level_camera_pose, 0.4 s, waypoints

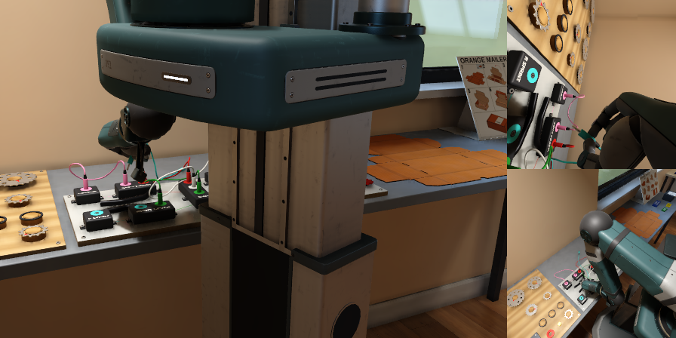R -230 291 977, 19 62 76, -93 -15 35, 0, tips 18 37 106, 19 55 107, 7 45 63. Base. Camera 426, 1 31 95, 100 -2 0
R443573494519562576407485535000t500500500i500500500m500500500 B500500500

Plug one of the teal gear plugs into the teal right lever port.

R447587494522551583404497528000t501510496i503487490
